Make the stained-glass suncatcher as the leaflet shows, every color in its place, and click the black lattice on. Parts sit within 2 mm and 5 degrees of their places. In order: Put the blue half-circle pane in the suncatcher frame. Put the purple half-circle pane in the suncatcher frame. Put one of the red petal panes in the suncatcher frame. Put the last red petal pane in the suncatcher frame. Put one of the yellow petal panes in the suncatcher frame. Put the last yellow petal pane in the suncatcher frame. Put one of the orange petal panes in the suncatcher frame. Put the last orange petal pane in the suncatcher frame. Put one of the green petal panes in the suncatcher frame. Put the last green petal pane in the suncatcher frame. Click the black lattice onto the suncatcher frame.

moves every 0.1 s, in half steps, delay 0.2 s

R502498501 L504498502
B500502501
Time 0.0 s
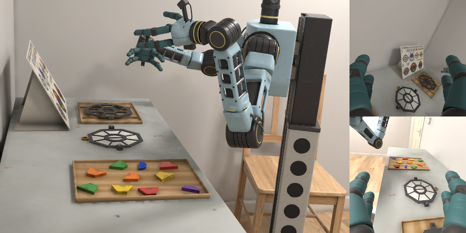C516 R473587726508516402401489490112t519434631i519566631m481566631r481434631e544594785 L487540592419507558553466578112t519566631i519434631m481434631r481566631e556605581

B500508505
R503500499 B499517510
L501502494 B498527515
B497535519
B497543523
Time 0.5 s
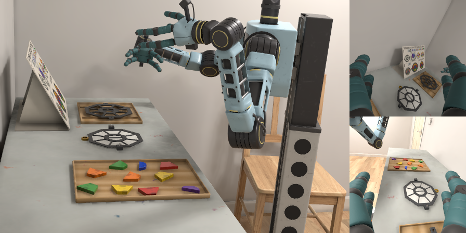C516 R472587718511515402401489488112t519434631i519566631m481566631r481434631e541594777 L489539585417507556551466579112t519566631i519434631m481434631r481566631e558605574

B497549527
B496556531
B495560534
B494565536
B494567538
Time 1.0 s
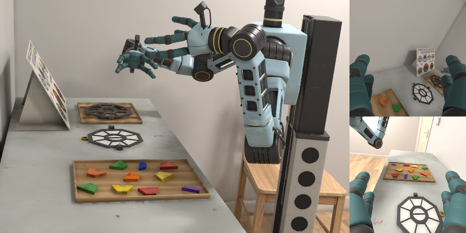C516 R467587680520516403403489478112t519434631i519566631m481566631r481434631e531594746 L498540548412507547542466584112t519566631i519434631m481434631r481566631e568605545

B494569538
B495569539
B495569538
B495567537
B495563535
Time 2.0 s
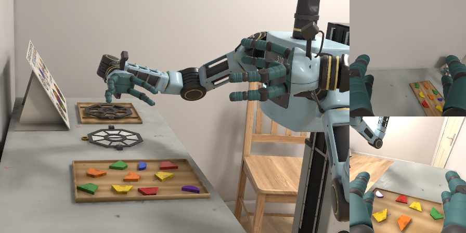C516 R475587583544516411412489455112t519434631i519566631m481566631r481434631e519594664 L537540464403507524521466592112t519566631i519434631m481434631r481566631e605605479

B499523513
B499514508
hold
hold
hold
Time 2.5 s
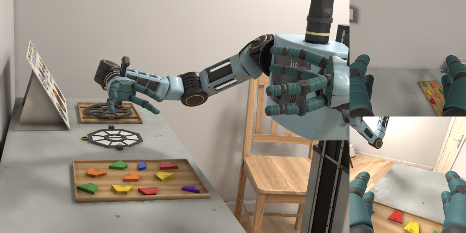C516 R478587568547516413414489451112t519434631i519566631m481566631r481434631e519594650 L545540451402507520517466592112t519566631i519434631m481434631r481566631e612605469

hold
hold
hold
hold
hold
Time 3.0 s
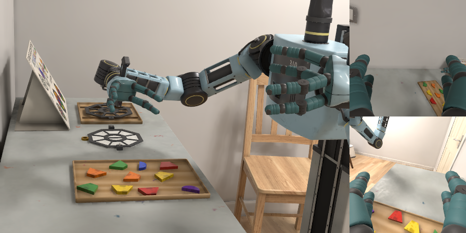C516 R478587568547516413414489451112t519434631i519566631m481566631r481434631e519594650 L545540451402507520517466592112t519566631i519434631m481434631r481566631e612605469

hold
R502502501501500503500
R500510496505500507500
R498524490512502515500
R496538485519502525500
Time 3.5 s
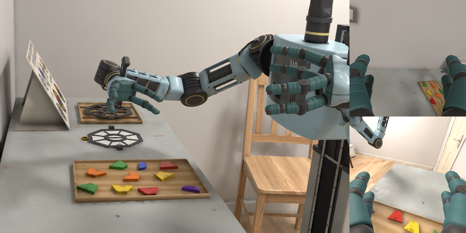C516 R478588568547517413414488451112t519434631i519566631m481566631r481434631e519593650 L545540451402507520517466593112t519566631i519434631m481434631r481566631e612605469

R494554481524504537500
R488568480531504549500
R478578482537502559500
R468586488543500571500
R456588494547496584500e490486497
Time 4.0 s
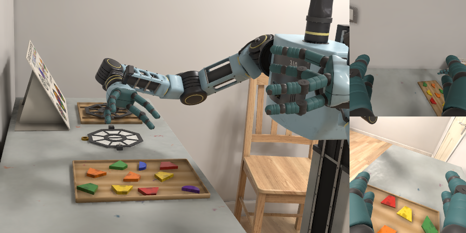C516 R476600564538543418418475449112t519434631i519566631m481566631r481434631e518592650 L545540451402507520517466593112t519566631i519434631m481434631r481566631e612605469

R441584502551492595500e492486498
R428572509555486608500e490486497
R414552515557480618500e489482499
R404528517561472629500e488480501
R397496513561464636500e488478501
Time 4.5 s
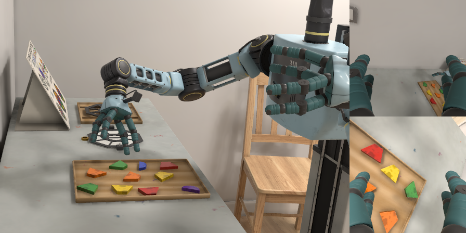C516 R463617565500581441448450431112t519434631i519566631m481566631r481434631e516589650 L545540451402507520517466593112t519566631i519434631m481434631r481566631e612605469

R400460503565456642500e488478501
R411424489569448649500
R433388469571442652500
R461356444569438658500
R493318416561430663500
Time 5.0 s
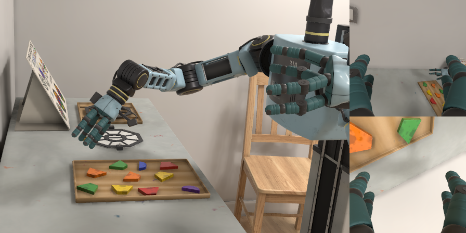C516 R442610565435568466519472406112t519434631i519566631m481566631r481434631e514584650 L545540451402507520517466593112t519566631i519434631m481434631r481566631e612605469

R531282388547420669500
R577266373538406669500
R625286375536398661500
R664338392544394652500
R688408411558398643500
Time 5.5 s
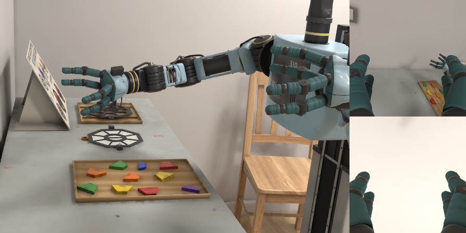C516 R447567543425494434554551433112t519434631i519566631m481566631r481434631e512579652 L545540451402507520517466592112t519566631i519434631m481434631r481566631e612605469

R701482433572402637500
R715556451584404632500e500480513
R723618475594404625500e497482505
R720666503599406619500e496486498
R696692538601412616500e494482495
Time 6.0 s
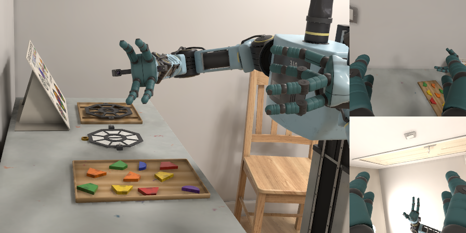C516 R489563527496498400501600498112t519434631i519566631m481566631r481434631e512573656 L545540451402507520517466592112t519566631i519434631m481434631r481566631e612605469

R657694570599418610500e492478494
R611678596594426603500e491476491
R566650609586438592500e492478489
R529620611577448583500e492476494
R504590603566458573500e493480492
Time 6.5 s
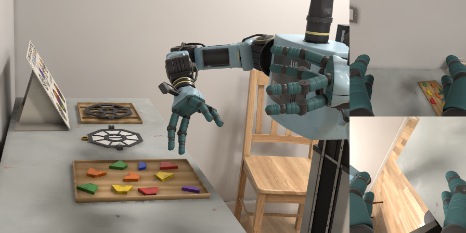C516 R519598538521562424431564533112t519434631i519566631m481566631r481434631e511570656 L545540451402507520517466592112t519566631i519434631m481434631r481566631e612605469

R491564589555468564500e493480492
R485544575546476552500e494482490
R484528559534484539500e496488494
R488516541524488528500
R492506525514494516500
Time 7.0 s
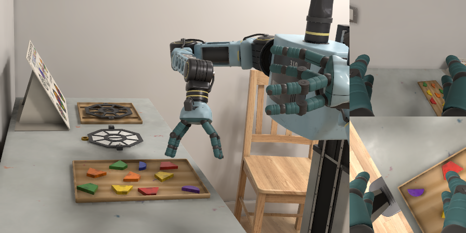C516 R519615558497592461404509526112t519434631i519566631m481566631r481434631e510566655 L545540451402507520517466592112t519566631i519434631m481434631r481566631e612605469

R498502513
hold
hold
hold
hold
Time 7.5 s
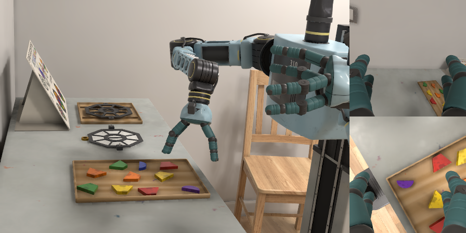C516 R518616561492594467403500524112t519434631i519566631m481566631r481434631e510565655 L545540451402507520517466592112t519566631i519434631m481434631r481566631e612605469

hold
hold
R503498504
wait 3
R502508501t500506500i500494500m500494500r500506500
R502516501t500512500i500488500m500488500r500512500
R503526499502500501500t500512500i500488500m500488500r500512500
R504532497t500511500i500489500m500489500r500511500
R504538496t500511500i500489500m500489500r500511500
R503542495t500511500i500489500m500489500r500511500
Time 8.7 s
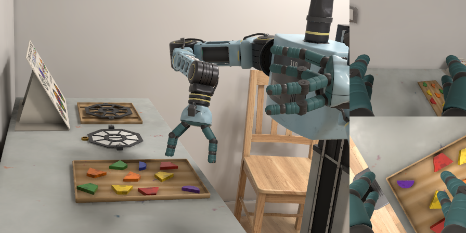C516 R518619561492594467403500524093t519446631i519555631m481555631r481445631e510566654 L545540451402507520517466592112t519566631i519434631m481434631r481566631e612605469

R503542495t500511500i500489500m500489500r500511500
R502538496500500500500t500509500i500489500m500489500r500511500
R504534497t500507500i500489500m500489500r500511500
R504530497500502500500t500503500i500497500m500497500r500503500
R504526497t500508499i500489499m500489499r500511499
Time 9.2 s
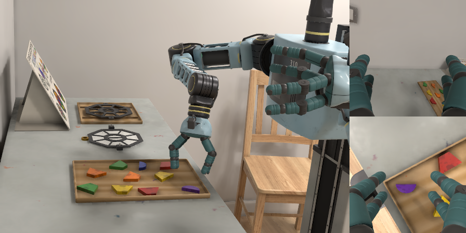C516 R518627559492594468403500524062t519462631i519540632m481540632r481460632e510570652 L545540451402507520517466593112t519566631i519434631m481434631r481566631e612605469

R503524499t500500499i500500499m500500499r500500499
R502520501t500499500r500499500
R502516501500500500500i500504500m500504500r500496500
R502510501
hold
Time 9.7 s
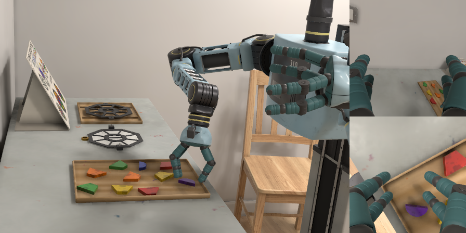C516 R519632559492594468403500525054t519465631i519535631m481535631r481465631e510573651 L545540451402507520517466592112t519566631i519434631m481434631r481566631e612605469

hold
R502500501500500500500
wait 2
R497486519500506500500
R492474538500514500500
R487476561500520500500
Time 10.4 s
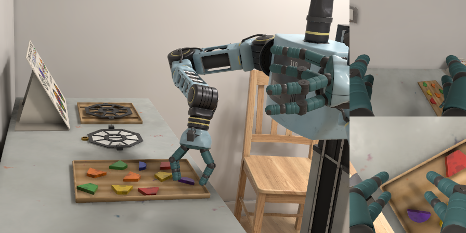C516 R519634558492595468403500525056t519464631i519536631m481536631r481464631e510573651 L545540451402507520517466592112t519566631i519434631m481434631r481566631e612605469

R486490572503522499500
R487508565503520499500
R489520548503516499500
R493518528
hold
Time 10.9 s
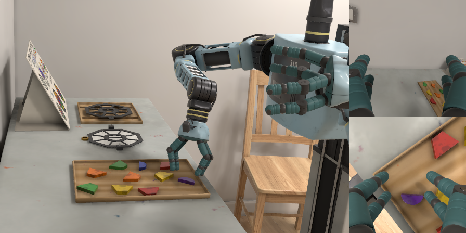C516 R516631570488595470407500537056t519464631i519536631m481536631r481464631e514571662 L545540451402507520517466592112t519566631i519434631m481434631r481566631e612605469

hold
hold
hold
R501514503
R501526503497500501500
R501536503
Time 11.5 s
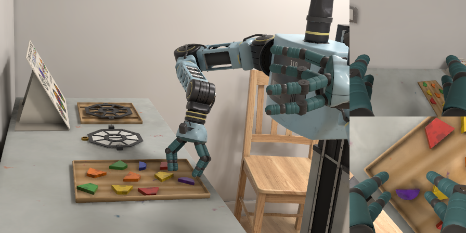C516 R515633572488595471408500540056t519464631i519536631m481536631r481464631e515571663 L545540451402507520517466593112t519566631i519434631m481434631r481566631e612605469

R503536504t500506500i500494500m500494500r500506500
R501528503t500512500i500488500m500488500r500512500
R501518503t500512500i500488500m500488500r500512500
Rt500502500i500497500m500497500r500503500
Rt500499499i500498499m500496499r500504499
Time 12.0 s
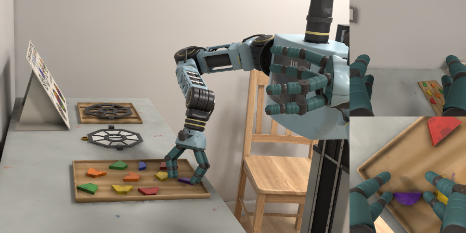C516 R515639572487595470408500540042t519472631i519530631m481530631r481470631e516574663 L545540451402507520517466593112t519566631i519434631m481434631r481566631e612605469

Rt500498499
hold
hold
hold
R502486501
R501470503500504500500
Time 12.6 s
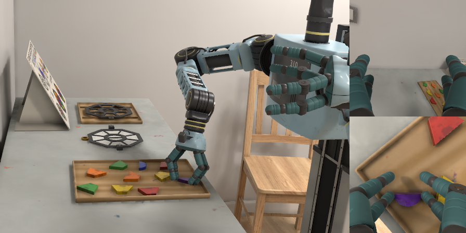C516 R515640572487595470408500540036t519473630i519525630m481530631r481469631e516574663 L545540451402507520517466592112t519566631i519434631m481434631r481566631e612605469

R493462510502516496500
R487464518504530493500t500503500i500498500m500495500r500505500
R478472531506540487500r500504500
R469478540504546487500t500504501i500497501m500496501r500504501
R461484550506548487500t500501500i500498500m500498500r500502500
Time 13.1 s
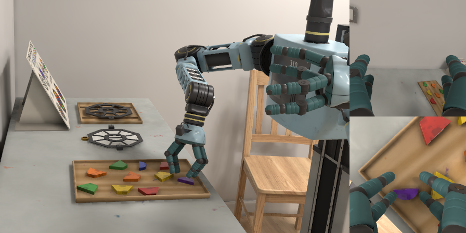C516 R513634574487595473414502551033t519475630i519524630m481525631r481475631e516572665 L545540451402507520517466592112t519566631i519434631m481434631r481566631e612605469

R458486557506548487500t500502499i500495499m500495499r500504499
R455488563505548489500t500502500i500498500m500497500e518478531
R454488564505548489500t500503500i500496499m500495499r500505499
R452490568507548490500t500498501i500502501m500501501r500498501
R452492570506548492500t500499501m500503501r500498501
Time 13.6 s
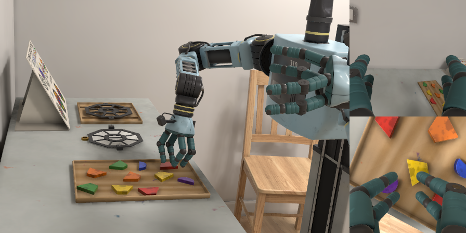C516 R505631585488597481436507576026t519478631i519520630m481520631r481480630e519568671 L545540451402507520517466592112t519566631i519434631m481434631r481566631e612605469

R451494571508548493500
R450494573507550495500m500502500
R449494575507550495500
R449494575507550495500
R451496576507548495500
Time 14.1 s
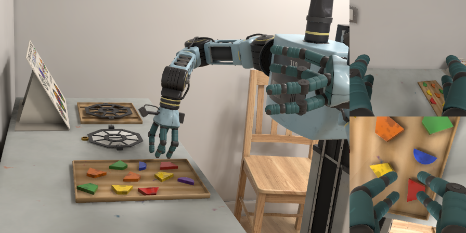C516 R495630599488599490465506594029t519477631i519522631m481522631r481478631e524566677 L545540451402507520517466592112t519566631i519434631m481434631r481566631e612605469

R451496576508548497500
R450496578507548499500
R450496578507550499500
R452496579507550499500
R452496577507550499500
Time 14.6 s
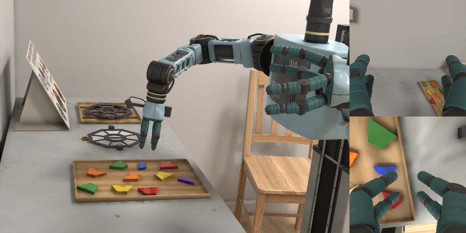C516 R484629615489599498499502600029t519477631i519522631m481523631r481478631e528564682 L545540451402507520517466593112t519566631i519434631m481434631r481566631e612605469

R452498577508548502500
R455498576508548502500
R455500576507548504500
R455500576507550504500
R456500574509550504500
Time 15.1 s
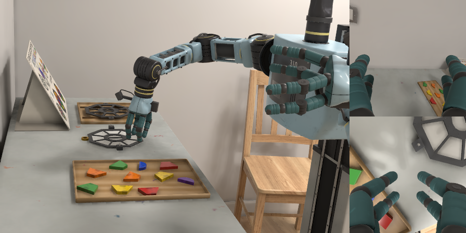C516 R474629630490599506533497595029t519477631i519522631m481523631r481478631e530563684 L545540451402507520517466593112t519566631i519434631m481434631r481566631e612605469

R457500572509550504500
R460502571508548506500
R460502571507548508500e496494498
R462502571509548509500
R462502566509548509500
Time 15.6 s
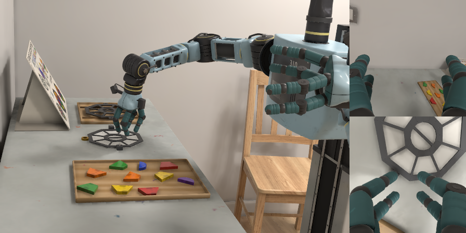C516 R466629645491598515563494578029t519477631i519522631m481523631r481478631e530563684 L545540452402507520517466593112t519566631i519434631m481434631r481566631e612605469

R464504563509548509500
R468506560508548511500
R469510556510548512500
R475512550509548513500
R481516542509548513500
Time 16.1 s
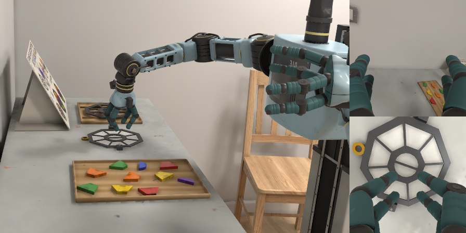C516 R458630658491597523585495552029t519477631i519522631m481523631r481478631e529563682 L545540452402507520517466593112t519566631i519434631m481434631r481566631e612605469

R488518532509544513500
R493514519506532510500
hold
hold
hold
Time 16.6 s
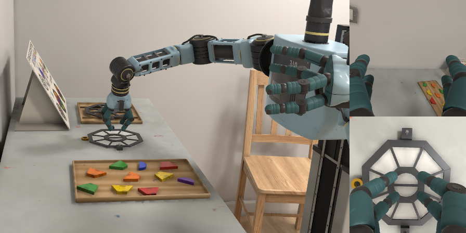C516 R455634664491595530596500527029t519477631i519522631m481523631r481478631e527565680 L545540452402507520517466593112t519566631i519434631m481434631r481566631e612605469

hold
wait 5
R508488493497516501500t500489499i500512500m500512500r500488500
R513478482493530501500t500486499i500514500m500514500r500485500
R522474469490544502500t500488500r500487500
R528476458490548502500
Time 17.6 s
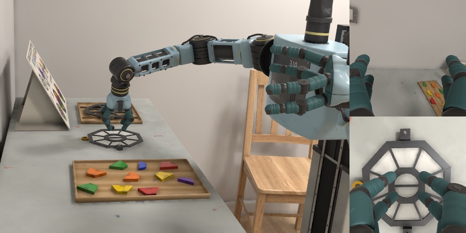C516 R456632663493595530598501521045t519469631i519530631m481530631r481470631e527564680 L545540452402507520517466593112t519566631i519434631m481434631r481566631e612605469

R532480449490550502500
R533484443491548500500
R535488439491550500500
R535490435492550498500
R537492431494550499500
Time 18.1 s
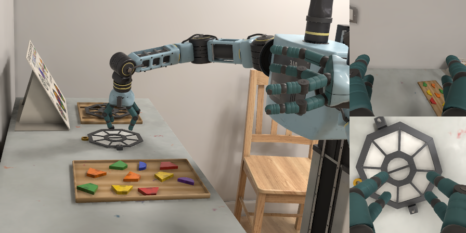C516 R462629653501597525599503487057t519463631i519536631m481536631r481464631e526564679 L545540452402507520517466593112t519566631i519434631m481434631r481566631e612605469

R538494429494550499500
R540494429495550497500
R539496428495550497500e481502479
R539498428496550496500
R537498427496550496500
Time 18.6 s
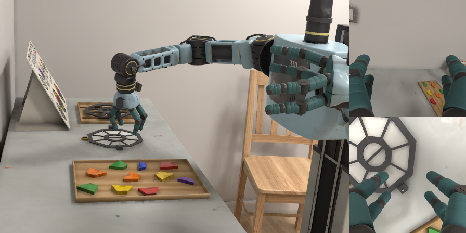C516 R469627639509598519588501453057t519463631i519536631m481536631r481464631e523565677 L545540452402507520517466593112t519566631i519434631m481434631r481566631e612605469

R538498425498550495500
R538500425498550495500
R538502425501550494500
R537504427499550493500
R537504427501550494500
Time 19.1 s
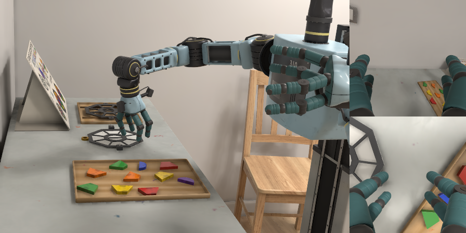C516 R476627623517598513567498426057t519463631i519536631m481536631r481464631e519567672 L545540451402507520517466593112t519566631i519434631m481434631r481566631e612605469

R534504428501550494500
R533506429502548492500
R530510432502548492500
R528512436504548491500
R525516441504550491500
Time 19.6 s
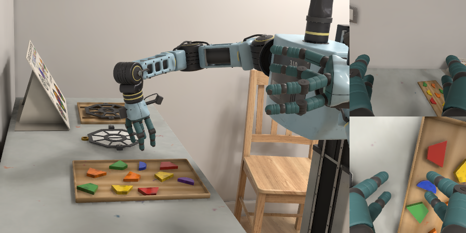C516 R483629609526596508538497408057t519463631i519536631m481536631r481464631e516570665 L545540451402507520517466593112t519566631i519434631m481434631r481566631e612605469

R521520450505548489500
R517524462504544491500
R512518477504530493500
hold
R504502497501506498500
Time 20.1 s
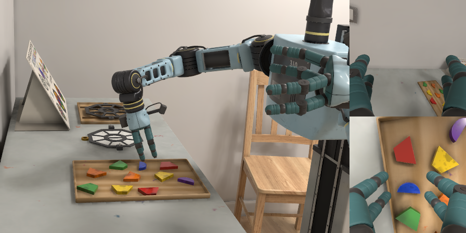C516 R487633599533594502507500400057t519463631i519536631m481536631r481464631e514573659 L545540451402507520517466593112t519566631i519434631m481434631r481566631e612605469

R503500499500502500500
hold
hold
hold
R497514501
R496526500499500502500
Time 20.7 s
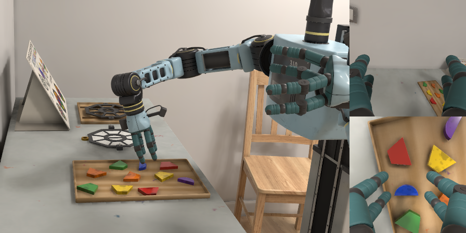C516 R488633598534594502504500400057t519463631i519536631m481536631r481464631e513574659 L545540451402507520517466593112t519566631i519434631m481434631r481566631e612605469

R496536500
R497536501t500506500i500494500m500494500r500506500
R499528502t500512500i500488500m500488500r500512500
R501518503t500512500i500488500m500488500r500512500
R502508501t500502500i500497500m500497500r500503500
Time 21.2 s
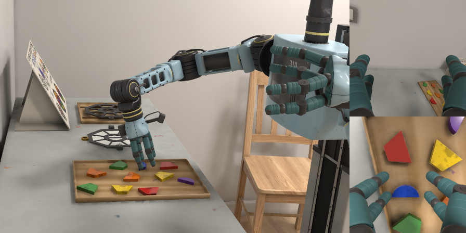C516 R487639598534594502504500400047t519468632i519532631m481532631r481468631e514576658 L545540451402507520517466593112t519566631i519434631m481434631r481566631e612605469

Rt500501499i500497499m500495499r500505499
Rr500505499
Rt500501499
hold
Rm500496499
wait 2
R501486503
R501468503500498500500
R498458513496486503500
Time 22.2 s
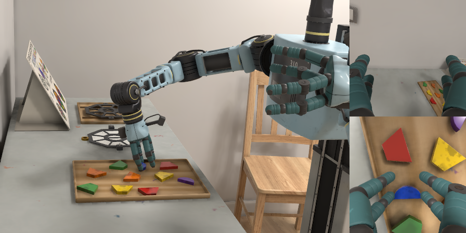C516 R487640598533594501504500400035t519474630i519525630m481529631r481470631e514576658 L545540451402507520517466593112t519566631i519434631m481434631r481566631e612605469

R494458526495470506500t500502500i500497500m500495500r500505500
R489466544494458508500t500503500m500496500r500504500
R483474556496452509500t500501501i500501501m500500501r500500501
R478480565496452509500t500502500i500496500m500497500r500504500
R476484571496452507500t500502501i500500501m500499501r500501501
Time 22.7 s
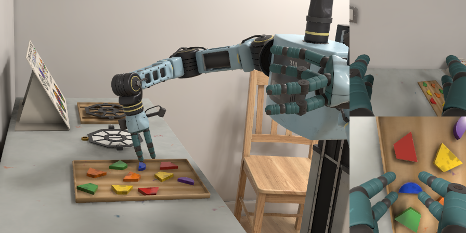C516 R485633602529595504520498402031t519476630i519523630m481523630r481477631e515573662 L545540451402507520517466592112t519566631i519434631m481434631r481566631e612605469

R472486573496450507500t500503499i500495499m500496499r500505499
R470488577498450508500t500499500i500501500m500501500r500501500
R469488579498450508500t500500501m500501500r500499500e517476533
R469490580499450506500t500500501m500501501
R469492580501450507500t500501500
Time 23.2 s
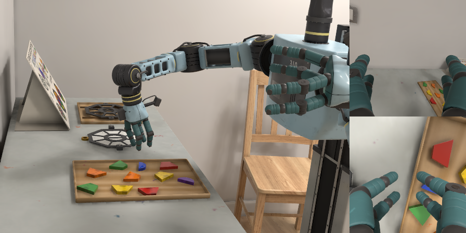C516 R479630616522597510552497415028t519477631i519521630m481522630r481479631e518569669 L545540451402507520517466593112t519566631i519434631m481434631r481566631e612605469

R466494581502450505500
R466494581502450505500
R465496583503450504500
R464496580504450504500
R465498579504450504500
